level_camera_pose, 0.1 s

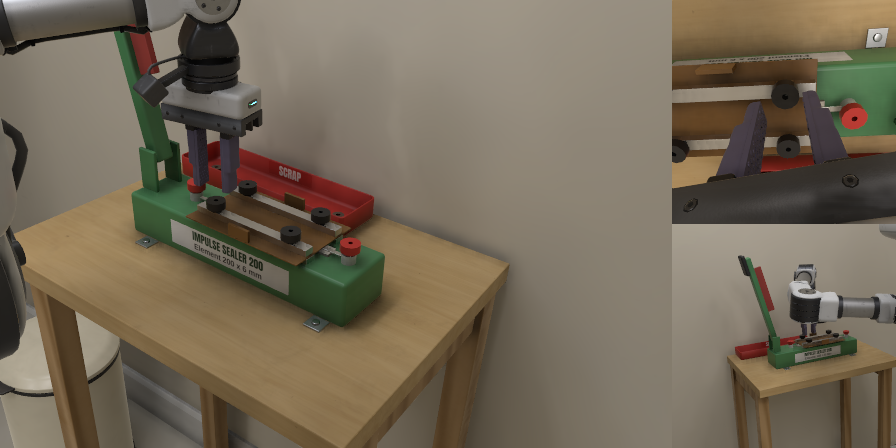R -132 362 741, 1 100 0, -91 0 42, 31. Base. Camera 487, 2 49 87, 100 -5 0
R467590435501600500409500542031 B500500500

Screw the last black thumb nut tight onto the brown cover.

R466579432501600500409500542071
